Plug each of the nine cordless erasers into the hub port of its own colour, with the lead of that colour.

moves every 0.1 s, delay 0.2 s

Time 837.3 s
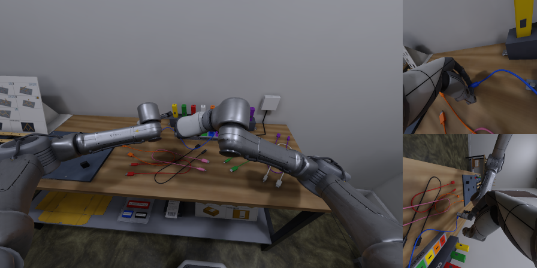C543 R484593352479567571404500473013t515530634i517571635m506547580r489543571e591601308 L436627386504600504566501424000t518458622i520437623m507453571r489456563e380579309 E504542

L507479489510508486500
L508482489510508485500t502486494m500499499r500498499e478498476
R501497498 L508484489510508485500e478499474
R500493494500499501500 L508485488510508485500e480499474
R498489490500498503500 L509485487509508485500
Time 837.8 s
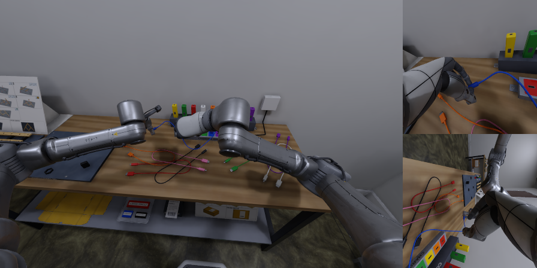C543 R485593352479567571404500473013t515530634i517571635m506547580r489543571e591600309 L440617381529594519555500416000t518458622i520437623m507452568r489453560e368577296 E504542

R496486487500498505500 L510486487508508484500
R495485487499497506500 L511487487508508484500
R495487489499497507500 L512489486508508484500
R495491492499496507500 L512489485508508484500
R495494494500496508500 L513490485507508483500
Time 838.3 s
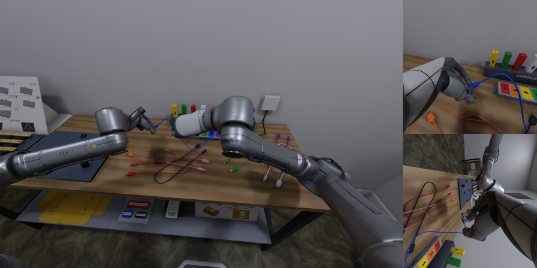C543 R482587348472566570405493469013t515530634i517571635m506547580r489543571e591601309 L446610376553581526544500410000t518458622i520437623m507452568r489453560e360579283 E504542

R494496497500496508500 L515490484506508483500
R494498500499496508500 L517491483506508483500
R494500502499496507500 L518491481506507483500
R493503503499497507500 L520491480505507483500
R492505505500497507500 L521492479504507484500e504525484
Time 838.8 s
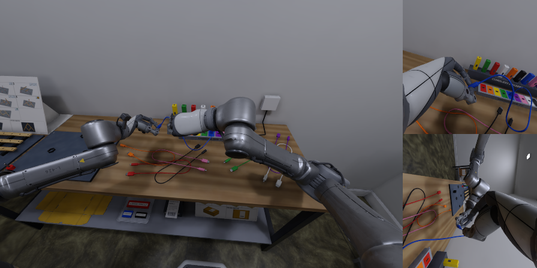C543 R478585346459562566409480463013t515530634i517571635m506547580r489543571e591605306 L454605368577559525531500405000t518458622i520437623m507452568r489453560e357588272 E504542

R492507508500496508500 L520493481504507486500
R491509511500497507500 L517494484503505489500
R489510512500498505500 L514495487502504492500
R489511512500498503500 L510497491501502495500
R491510510
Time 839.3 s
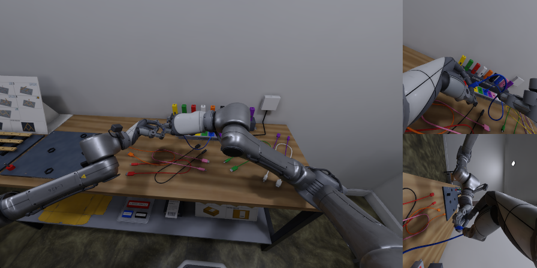C543 R473588351448557563415469458013t515530634i517571635m506547580r489543571e589610303 L464600359591537519521500402000t518458622i520436623m507452568r489453560e360599265 E504542

R493507508500500501500 L502499498
R495505506 L501499498500501500500
R496503504
R498503502
R499501501
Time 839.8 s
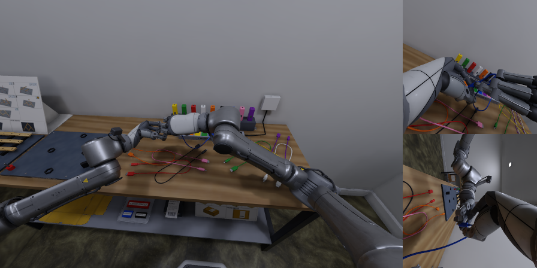C543 R469593356446556563416467457013t515530634i517571635m506547580r489543571e587611304 L465600358592534518519500402000t518458622i520436623m507452568r489453560e360600264 E504542

hold
Rr500500501
hold
hold
hold
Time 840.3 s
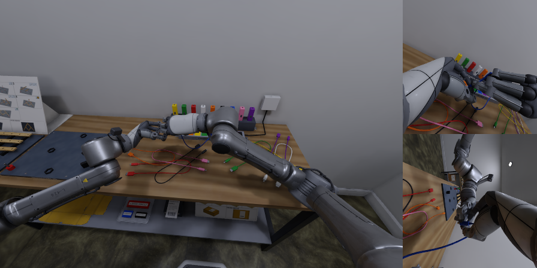C543 R468594356446556563416467457013t515530634i517571635m506547580r489543572e586611304 L465600358592534518519500402000t518458622i520436623m507452568r489453560e360600264 E504542

hold
R500500499
R499500500503501498500
R498500500505502497500
R497499500507503496500
R497499500507502496500
R498499500
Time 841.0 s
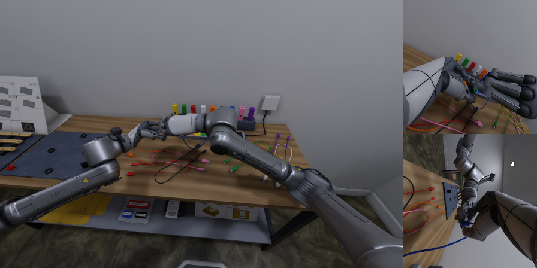C543 R467594357449555566414471458013t515530634i517571635m506547580r489543572e584611304 L465600358592534518519500402000t518458622i520436623m507452568r489453560e360600264 E504542

R500499500502501499500 Lt504486495
Lt504486495
Lt504486495
Rt500501500i500499500 Lt504487494
Rt501505500i500496500 Lt504487494
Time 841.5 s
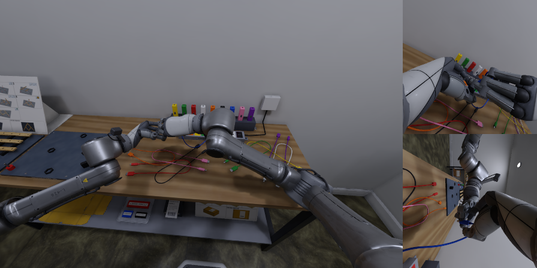C543 R467594357452553570412476458013t515530634i517571635m506547580r489543572e583611304 L465600358592534518519500402000t518457622i520436623m507452568r489453560e360600264 E504542

Ri500495500 Lt504487494
Rt501504500i500495500 Lt504487495
Rt500504500i500495500 Lt504487495
Ri500495500 Lt504487495
Rt501504500i501495500 Lt504487494
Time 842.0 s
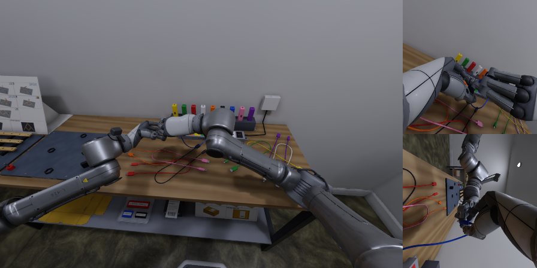C543 R467594357452553570412476458005t516535634i517566636m506547580r489543572e583611304 L465600358592534518519500402000t518457622i520436623m507452568r489453560e360600265 E504542

Rt501504500i501494500 Lt504487494
Rt500503499i501495498 Lt504487494
Rt501514495i502484494m500500498r500500497 Lt504487495
Rt502524491i504475489m501500496 Lt505487495
Rt503527490i505473488r500500497 Lt505487494
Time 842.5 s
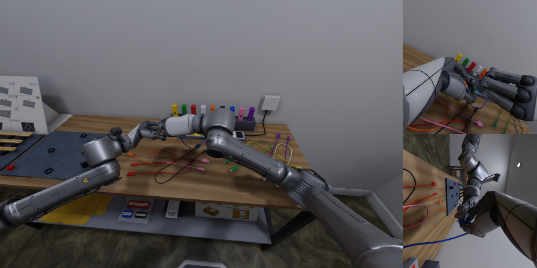C543 R467594357452553570412476458000t516538634i517561636m506547580r489543571e583611304 L465600358592534518519500402000t518457622i520436623m507452568r489453560e361600265 E504542

Rt503526490m500500497r500500497 Lt505487494
Rt503525490m500500497r500500497 Lt505487494
Rt503525490m500500497r500500497 Lt505487494
Rt503525490m500500497r500501497 Lt505487495
Rt503525490m500500497r500501497 Lt505487495
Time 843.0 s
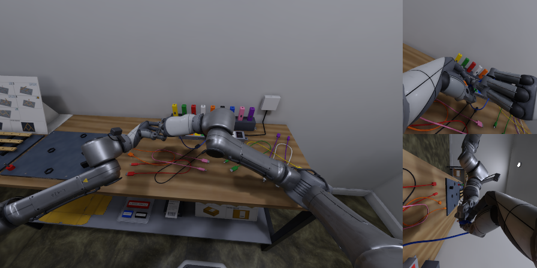C543 R467594357452553570412476458000t517539634i518561636m507547574r489543566e583611304 L465600358592534518519500402000t518457622i520436623m507452568r489453560e361600264 E504542

Rt503526490m500500497r500501497 Lt505487494
Rt503526490m500500497 Lt504490496i501511494
Rt503526490m500501497r500501498 Lt501497499i500504498
Rt503525490 Lt500501500i500499500
Rt503526490m500501498r500502499
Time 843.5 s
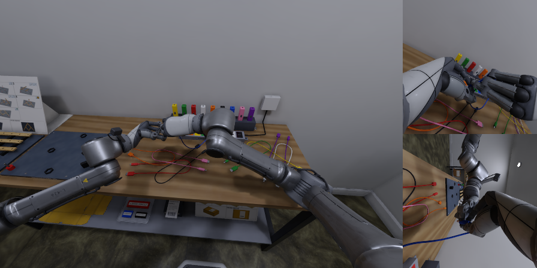C543 R467594357452553570412476458000t517539634i518561636m507547570r489545562e583611304 L465600358592534518519500402000t518458622i520436623m507452568r489453560e361600264 E504542

Rt503526490
Rt503526490 Lt500500499i500499500
Rt503526489 Lt500503500i500497500
Rt503526489 Lt498509500i499493500m500501503r500502503
Rt503526489 Lt498511500i498492500m500501507r500501505
Rt503526490 Li498496500m500502508r500501506
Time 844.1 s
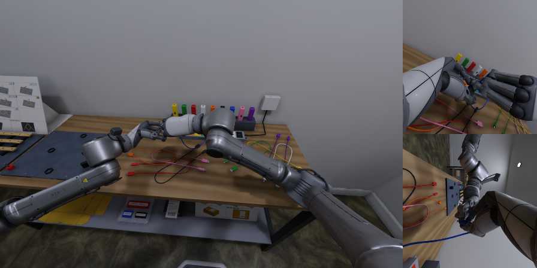C543 R467594357452553570412476458000t517539634i518561636m507548567r489547560e583611304 L465600358592534518519500402003t518461622i520432624m507452568r489453560e360600265 E504542

Rt503525490 Lm500500507r500501506
Rt503525490 Li500501500m500500505r500501505
Rt503526489 L500498499i500501500r500502504
Rt503526489 L494496498
Rt503526490 L486494497
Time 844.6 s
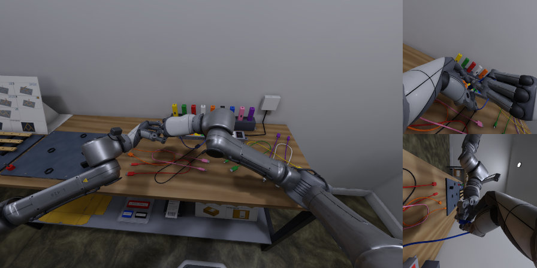C543 R467594357452553570412476458000t517540634i518561636m507548567r489547560e583611304 L465600358592534518519500402015t516471622i518427624m507453579r489455569e360600265 E504542

Rt503526490 L478491497r500500501
R502498499t503526489 L474488498
R512494500500501499500t503526489i505473488 L478489501
R524490503499503499500t503526489e515494499 L485492504
R537488512498506498500t503526489e522490499 L494495504
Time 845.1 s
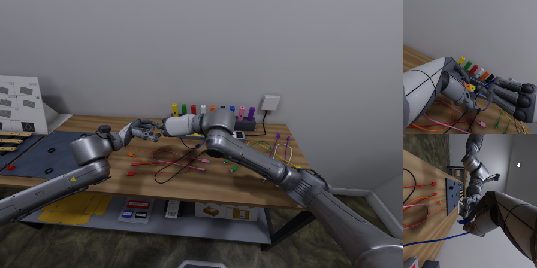C543 R467593358452553570412477458000t517540634i518561636m507548567r489547560e585611304 L456596357592534518519500402015t516471622i518427624m507453580r489457571e354589259 E504542

R544489521498508496500t503526489e526485501
R547490527498509495500t503526489e527481502
R546492530497509495500t503526489e525480502
R545494532497509496500t503526489
R544495532498508496500t503526489
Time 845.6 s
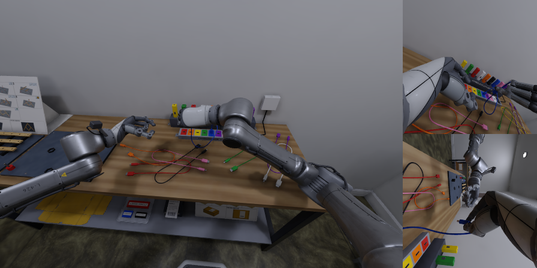C543 R487589367464557573407481469000t517540634i517561636m507548567r489547560e597603304 L453595359592534518519500402015t516471622i518427624m507453580r489457571e353587259 E504542

R544496533498508496500t503526489
R544496534498509495500t503526489
R543498534498509495500t503526489
R542498535499508496500t503526489
R542500535498508496500t503526489
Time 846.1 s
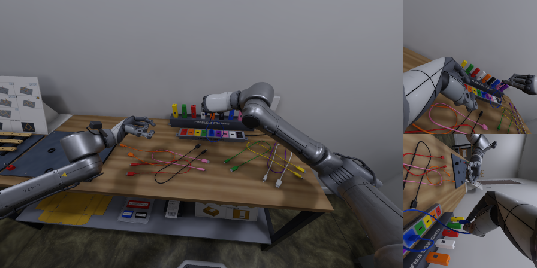C543 R512587387481563575402488486000t517540634i517561636m507548567r489547560e607593305 L453595359592534518519500402015t516471622i518427624m507453580r489457571e353587259 E504542

R541502536498509495500t503526489
R540504537498510495500t503526489
R537507537498509495500t503526489
R531508533498508496500t503526489
R523510526499507497500t503526489
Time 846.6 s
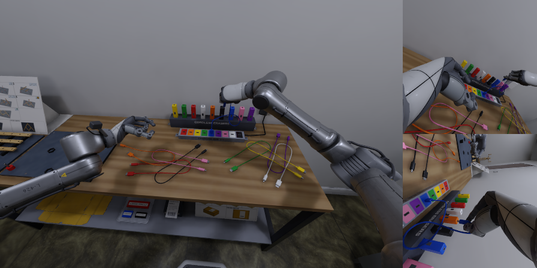C543 R531589404496567574400494500000t517540634i517561636m507548567r489547560e610585307 L453595358592534518519500402015t516471622i518427624m507453580r489457571e353587259 E504542

R514510518500505498500t503526489
R508510512500503498500t503526489
R503506506t503526489
Rt503526489
Rt503526489
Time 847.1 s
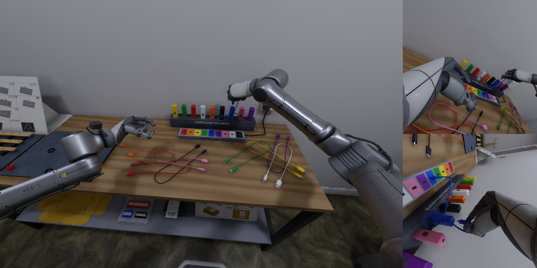C543 R540594415505568573400499508000t517540634i517561636m507548567r489547560e608584309 L453595358592534518519500402015t516471622i518427624m507453580r489457571e353587259 E504542

Rt503526489
Rt503526489
Rt503526489
R501500498t503526489
R501502497501500500500t503526489
R501503497t503526489
R501503498501500501500t503526489
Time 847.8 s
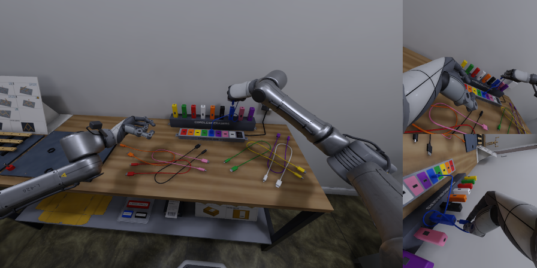C543 R540595415505568573400499508000t517540634i517561636m507548567r489547560e608585308 L453595358592534518519500402015t516471622i518427624m507453580r489457571e353587259 E504542

R501503499t503526489
R501503499t503526489
R501503499t503526489
R501504498t503526489
R501504499t503526489
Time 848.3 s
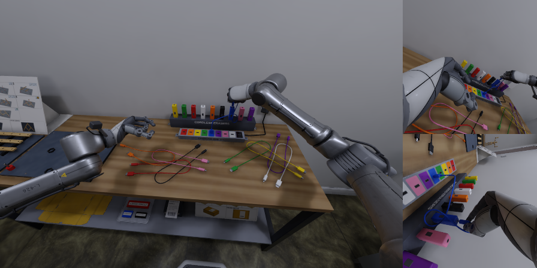C543 R540597415505567574400498508000t517540634i517561636m507548567r489547560e608586308 L453595358592534518519500402015t516471622i518427624m507453580r489457571e353587259 E504542

R501503499t503526489
Rt503526489
Rt503526489
Rt503526489
R501503499t504531486i507468484
R501505499t504532485i507467483
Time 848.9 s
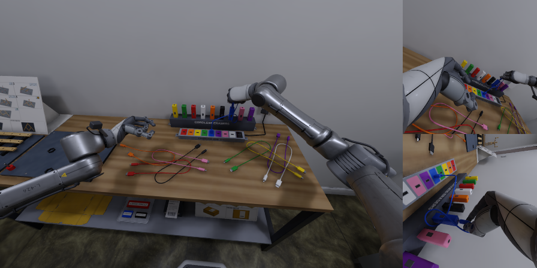C543 R540597415505567574400498508000t517540634i517561636m507548567r489547560e608587308 L453595359592534518519500402015t516471622i518427624m507453580r489457571e353587259 E504542

R501507499t504532485i507466483
R501508499t504532485
R501509500t504532485
R502511500t504532485
R502512500t504532485
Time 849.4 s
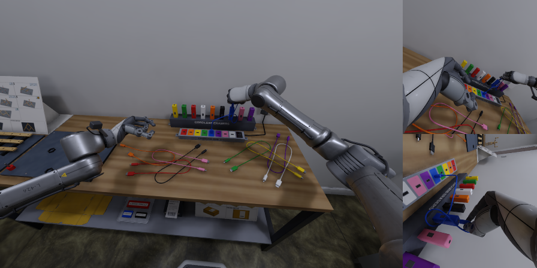C543 R540598415505567574400498508000t517540634i517561636m507548567r489547560e608587308 L453595359592534518519500402015t516471622i518427624m507453580r489457571e353587259 E504542

R502513500t504532485
R502514500t504532485
R502510500t504532485
R502509499t504532485
R502507500t504532485
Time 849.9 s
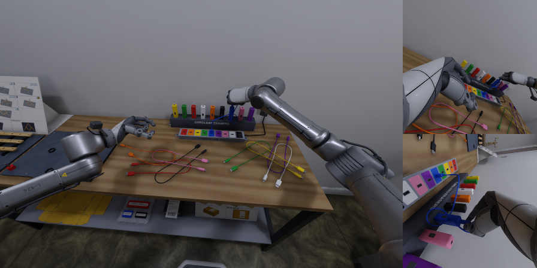C543 R540599416505566575400498508000t517540634i517561636m507548567r489547560e608588308 L453595359592534518519500402015t516471622i518427624m507453580r489457571e353587260 E504542

R502506500t504532485
Rt504532485
R502506499t504532485
Rt504532485
Rt504532485
R502504499t503529487i506469485m500500501r500499501 L500501499500501502500t500497500i500503500
R501501498t501513494i503486493m500500502r500498504 L497504499499503506500t501496500i501505500
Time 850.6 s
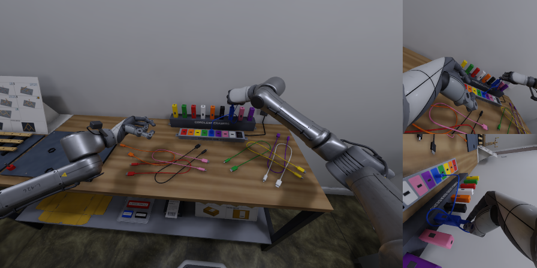C543 R540599415505567574400498508000t517540634i517561636m507548567r489547560e608588307 L453595359592534518519500402015t516471622i518427624m507453580r489457571e353587259 E504542

R501499497t499495499i500505498m500499507r500499506 L496506498499507511500t501496500
R501498497t498489500i499512499m500499511r500497508 L495508498498509515500t500498500i500502499
R501496495t498488501i498513500r500498507 L494508497498510517500t501493498i501507497m500500498r500500498
R501494493t498490501m499500506 L493508497499510517500t500501500i499500500m500500501r501500500
R501491489t499497500i499502500e501501499 L494508497500511517500t500496499i500504499m500499500r500500499
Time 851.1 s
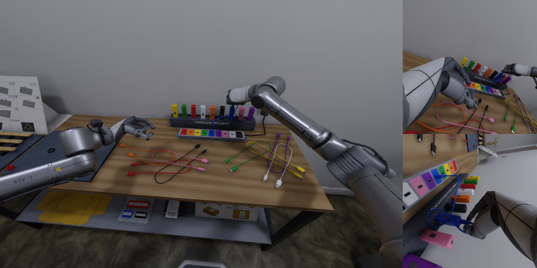C543 R540599414505567574400498508009t516533634i517568635m507547577r489544568e608587307 L451599358587549508509500400008t517467622i518432623m507453579r489457571e349566264 E504542

R501487484498499500500t500501500m500500501 L495508498500511518500t499502501i499497502m500499502r500500501
R501483481494497499500i500499500 L497508498501510518500
R503480479488494499500 L498509497502510518500
R504481479484491498500 L499510497502511518500
R504482480482490498500 L499509497502511518500
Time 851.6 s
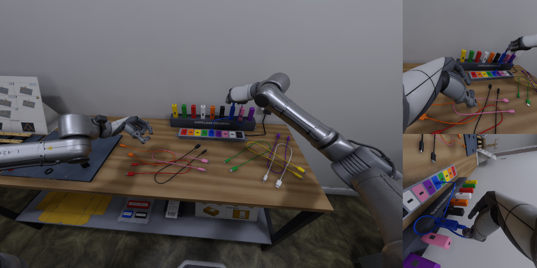C543 R540593407504571570400500506016t515528634i516573635m507547580r489543571e612583306 L447605356569572494490501400007t517466622i518433624m507453580r489457571e351546272 E504542

R504484481481490498500 L500510498503511518500
R504484482480490499500 L500511498504511517500e507496516
R505485481480490499500 L500511498505510517500
R506485480481490498500 L501512497506510517500
R507487480482490498500 L502513497507511517500
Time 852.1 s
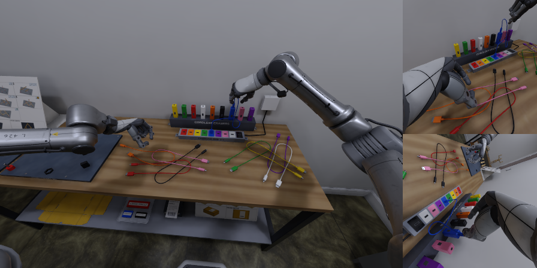C543 R542586397496589545401502488015t515529634i516573635m507547580r489543571e611568311 L445611355542590488471500404007t517466622i518432624m507453580r489457571e354542279 E504542

R507488481484492499500 L501513497507511516500
R510494477491494500500 L502515497507510516500
R517502468502497501500 L502517497508510516500
R525509460511499503500 L503518497507509513500
R530512455516500505500 L503518497505507509500
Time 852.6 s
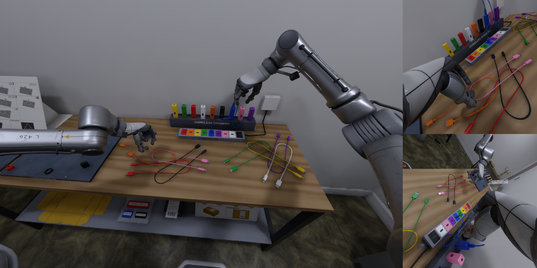C543 R545582385494597523403500475015t515529634i516573635m507547580r489543571e614564310 L444619355513599494454500411007t517466622i518432624m507453580r489457571e357546285 E504542

R529513454518499506500 L502514498503504506500
R527513455519499505500 L500508499502502503500
R526513456519499505500
R527513456519499505500
R526513458517499505500
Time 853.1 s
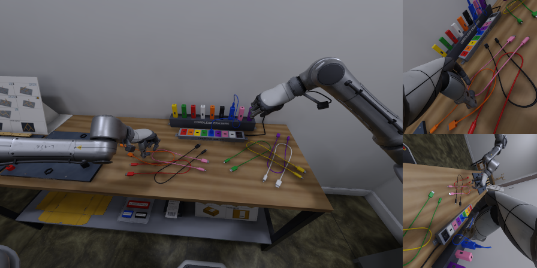C543 R558588365487585551403500474015t515529634i516573635m507547580r489543571e638577281 L444626355500600500446500416007t517466622i518432624m507453580r489457571e358551287 E504542

R523512464514499504500
R517509472510499503500 L500499499
R512506480507500502500
R508504487504500501500
hold
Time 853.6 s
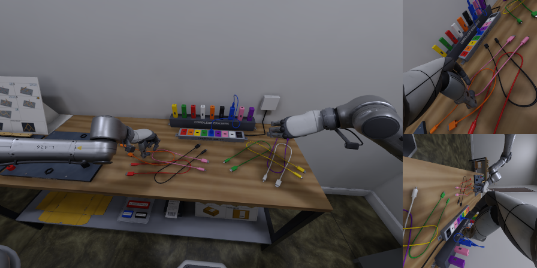C543 R569593348480569570404500473015t515529634i516573635m507547580r489543571e648583252 L444626355500600500446500416007t517466622i518432624m507453580r489457571e358551288 E504542

hold
hold
hold
R499499498
L499499499
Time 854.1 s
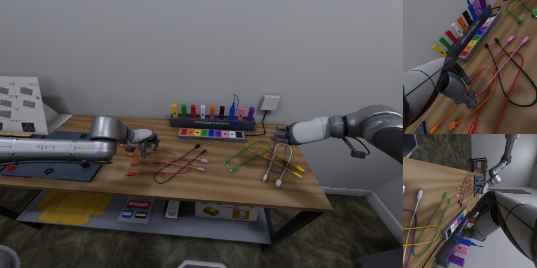C543 R571593346480567572404500473015t515529634i516573635m507547580r489543571e649583249 L444626355500600500446500416007t517466622i518432624m507453580r489457571e358551288 E504542

hold
hold
hold
L500512499
L500525499
R499500499 L499529499
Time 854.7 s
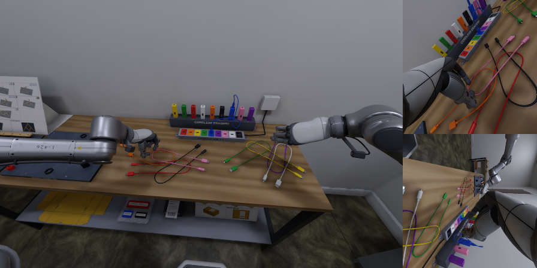C543 R571593346480567572404500473015t515529634i516573635m507547580r489543571e649583249 L444626355500600500446500416007t517466622i518432624m507453580r489457571e358552288 E504542

L500524500e504514506
L500517500e503510504
L500511499
L499505499
L499503499
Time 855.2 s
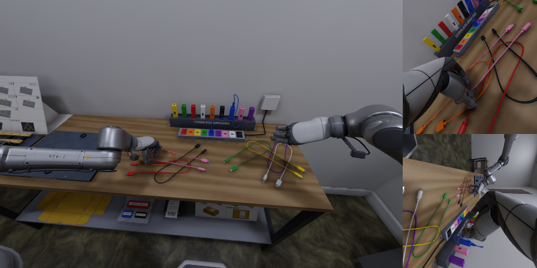C543 R570594346480567572404500473015t515529634i516573635m507547580r489543571e649583249 L444639355500600500446500416007t517466622i518432624m507453580r489457571e359559289 E504542

hold
hold
hold
L499502498
Lt500499501i500500501
